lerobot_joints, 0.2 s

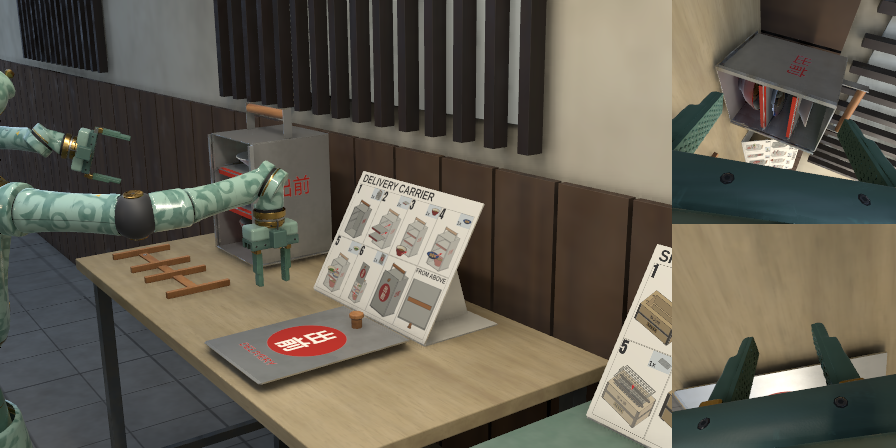R joints 99 48 -78 55 122 -117 -45, 624 -454 88, 0 0 -100, 100 0 0, 52. L joints 134 80 -114 140 48 -47 -10, 539 235 257, 88 -37 -30, 28 -12 95, 110. Torso joints 209. Base. Camera -187 -2041 680, 51 82 -26, 85 -53 -3
{"right_j1.pos": 99.4, "right_j2.pos": 48.3, "right_j3.pos": -77.6, "right_j4.pos": 55.0, "right_j5.pos": 121.9, "right_j6.pos": -117.4, "right_j7.pos": -44.8, "right_grip.pos": 47, "left_j1.pos": 134.4, "left_j2.pos": 79.7, "left_j3.pos": -113.8, "left_j4.pos": 140.3, "left_j5.pos": 47.9, "left_j6.pos": -46.7, "left_j7.pos": -10.2, "left_grip.pos": 100, "t1.pos": 209.1, "forward.pos": 0.0, "left.pos": 0.0, "turn_left.pos": 0.0}

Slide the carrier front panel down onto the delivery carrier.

{"right_j1.pos": 99.3, "right_j2.pos": 48.2, "right_j3.pos": -77.6, "right_j4.pos": 54.5, "right_j5.pos": 121.8, "right_j6.pos": -117.3, "right_j7.pos": -45.1, "right_grip.pos": 47, "left_j1.pos": 134.4, "left_j2.pos": 79.5, "left_j3.pos": -113.8, "left_j4.pos": 140.2, "left_j5.pos": 47.8, "left_j6.pos": -46.8, "left_j7.pos": -10.0, "left_grip.pos": 100, "t1.pos": 209.1, "forward.pos": 17.5, "left.pos": -46.5, "turn_left.pos": 0.1}
